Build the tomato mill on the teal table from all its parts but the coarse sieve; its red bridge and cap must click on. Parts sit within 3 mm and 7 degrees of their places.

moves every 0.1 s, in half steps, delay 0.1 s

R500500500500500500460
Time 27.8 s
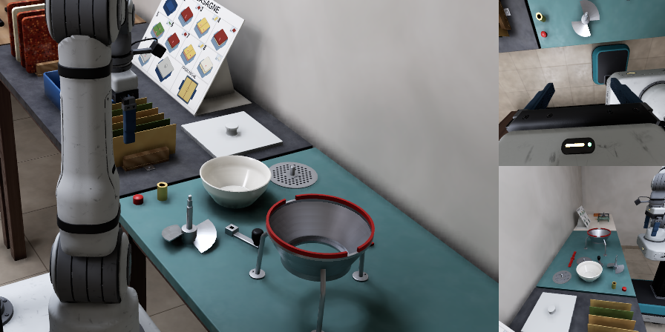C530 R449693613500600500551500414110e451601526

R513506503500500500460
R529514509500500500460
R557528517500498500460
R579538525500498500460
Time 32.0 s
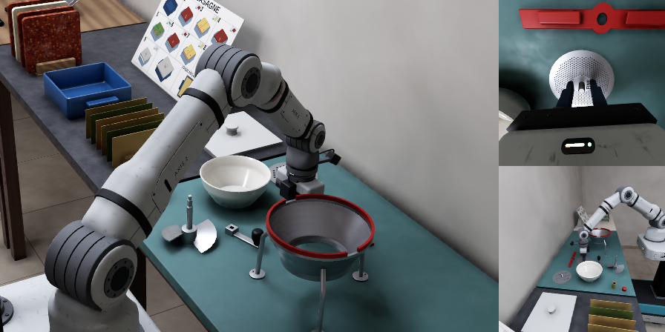C530 R546766642500600500560500420027e502649583

hold
hold
hold
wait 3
R500478500
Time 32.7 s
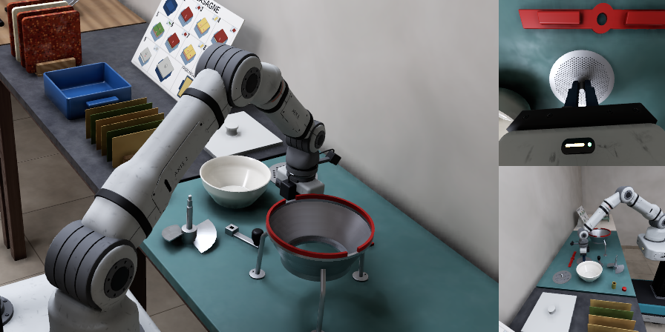C530 R546766642500600500560500420011e502649583

R500454500
R500422500
R498404499
R500390497
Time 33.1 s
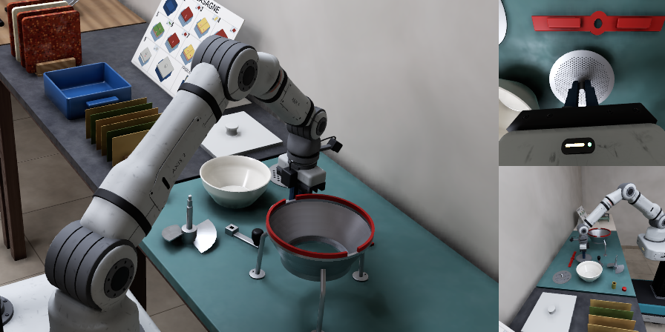C530 R546755642500600500560500420011e500644581

R500388494500498500500
R502388486500496500500
R501390477
R503394463500496500500
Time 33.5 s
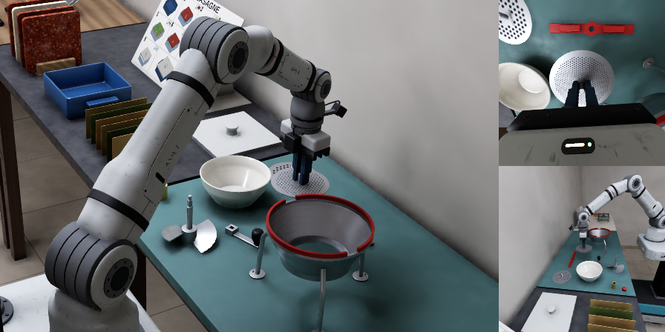C530 R546733640500600501561500421011e496634574

R503402450
R506414431499496502500
R506426419499496502500
R508446404
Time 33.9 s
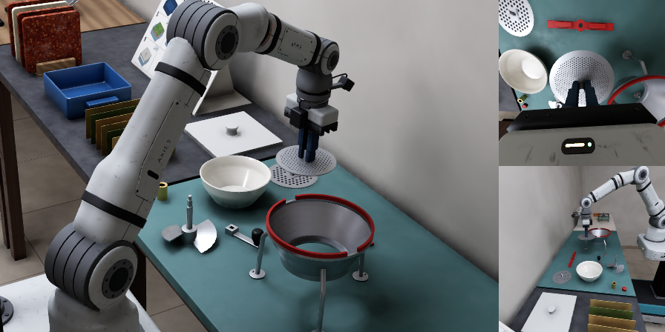C530 R547714629500600501563501422011e491623563

R507464396498496499500
R508486392498496499500
R508502392500496500500
R507520393500496500500
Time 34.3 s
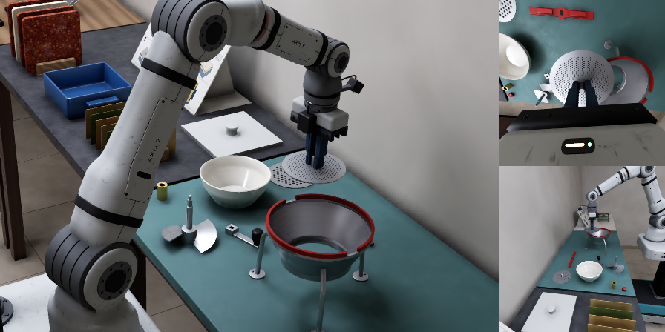C530 R548708608500600501565500424011e486614550

R507534396
R507552406497496500500
R506564419
R504564446
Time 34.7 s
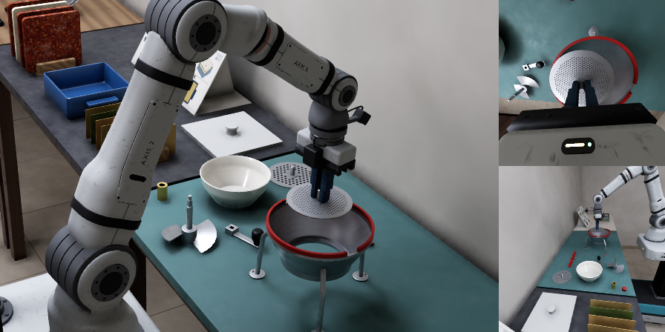C530 R550716588500600500567500426011e485610540

R502554470500498500500
R501536490
R500522497
hold
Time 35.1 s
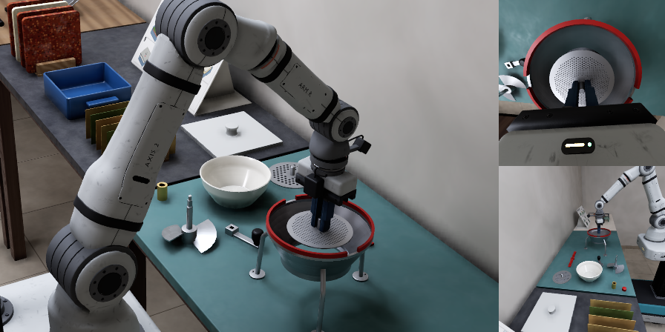C530 R550726582500600500568500427011e489611540

hold
hold
R498518499
R498536496
R498556496
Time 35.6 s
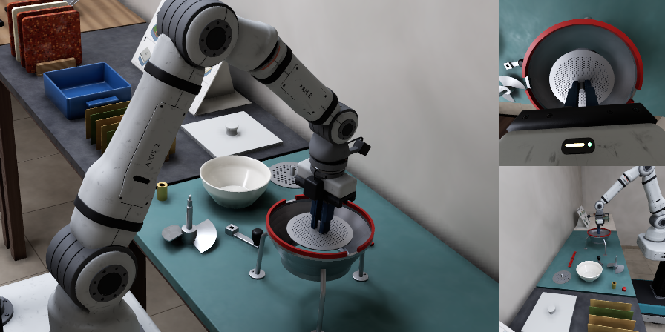C530 R550728582500600500568500427011e489612541

R500558497
R500548500
R500532500
R498520499
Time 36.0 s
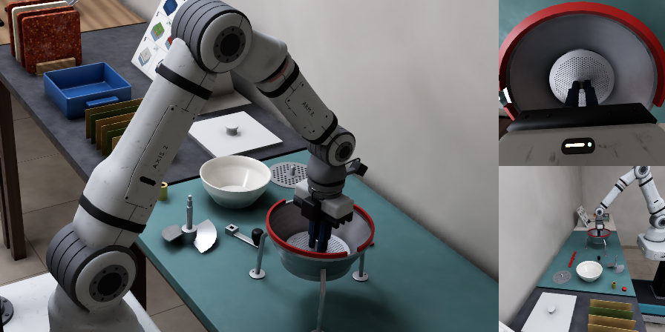C530 R550739581500600500568500427011e495615544

R498512499
R500506500
hold
hold
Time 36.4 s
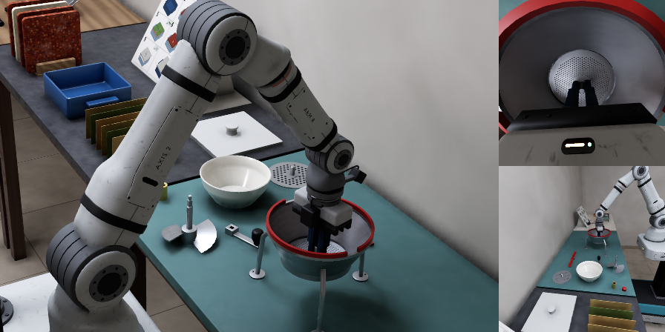C530 R550742581500600500568500427011e496616545

R500502500500500500522
hold
hold
hold
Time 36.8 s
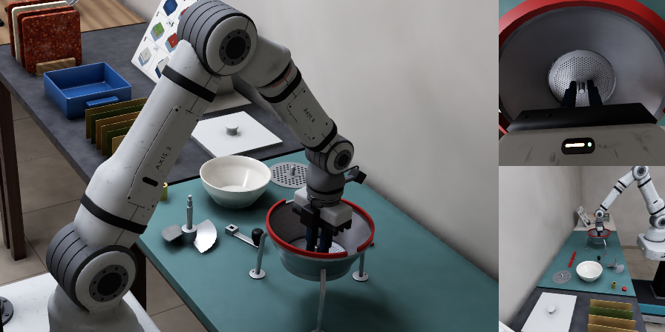C530 R550742581500600500568500427026e496616545

hold
hold
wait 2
R500478500
R499454502
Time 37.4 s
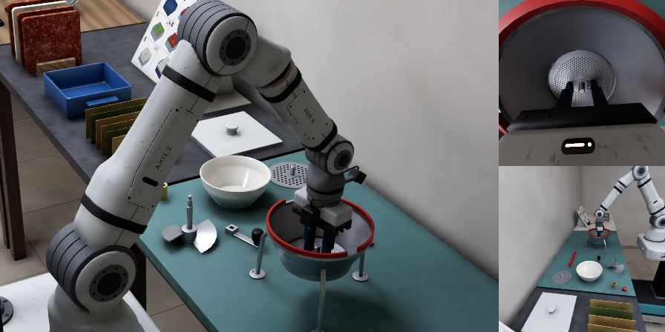C530 R550742581500600500568500427033e496616545

R493422505500496500500
R484406510500494500500
R468402522500492500500
R450410534500490500500
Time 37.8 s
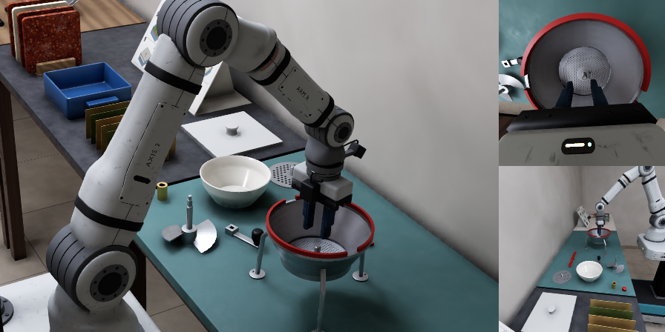C530 R548726583500600500570500429033e489611541

R433432548500488500500
R421454556500488500500
R411476561499488502500
R407490563500490503500
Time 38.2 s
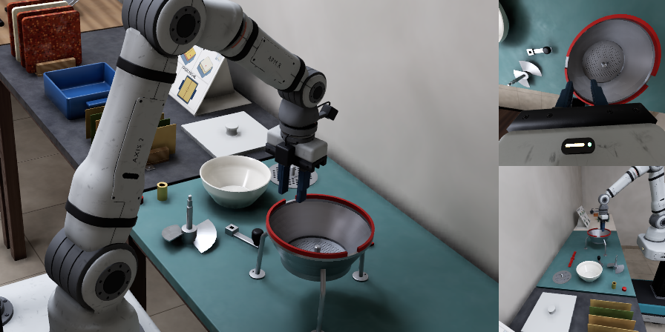C530 R534714593501600500575499434033e477606538

R406506564502490501500
R409516564502490501500
R409526564500488500500
R410532563500490500500
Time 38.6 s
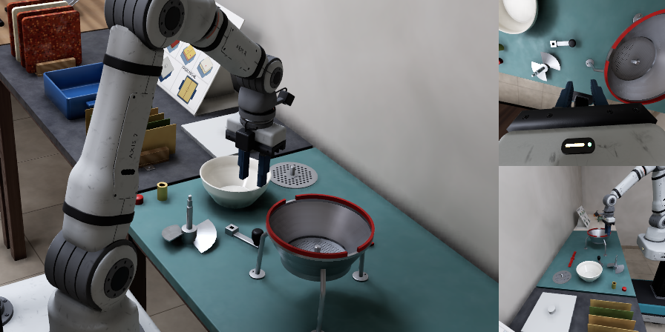C530 R515715606500600500580500440033e470606541

R411538561502490501500
R414542558502490501500
R418550559502488501500
R422554554500490500500
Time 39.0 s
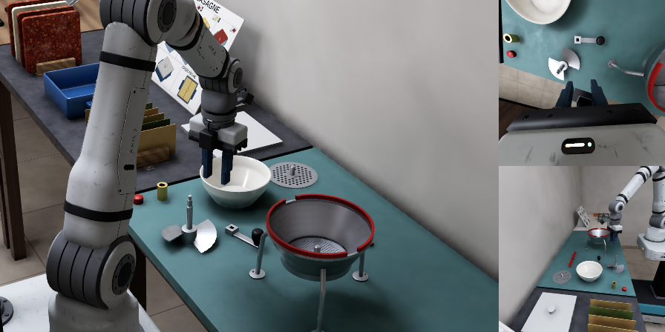C530 R497723618501600500584499446033e467608549

R440552543502492501500
R460544529502494501500
R481530513
R493518505
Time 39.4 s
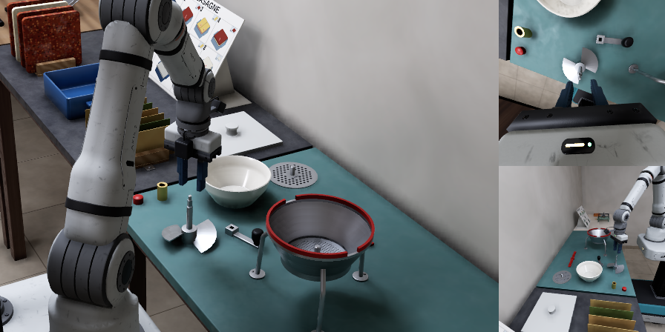C530 R486732626500600500587500451033e465612559

R499508502
R500504500
hold
hold
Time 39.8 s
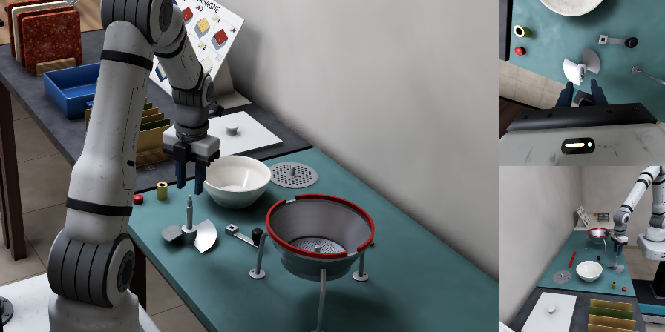C530 R486734626500600500587500451033e465613560

hold
R502514501
R500530503
R500552503
R499560502
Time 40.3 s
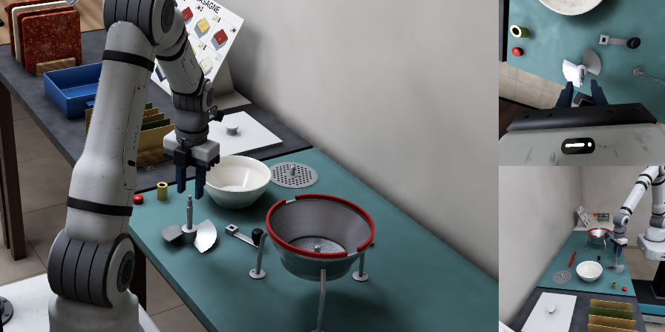C530 R486738626500600500587500451033e466614562

R500558500
R500544500
R500528500
R500516500
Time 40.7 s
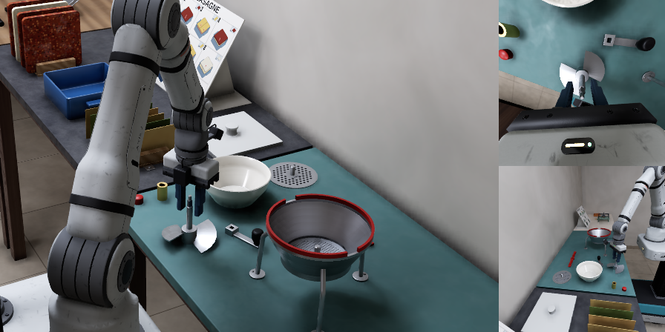C530 R486749627500600500587500451033e468618569

R500506500
R500502500
hold
hold
R500500500500500500467
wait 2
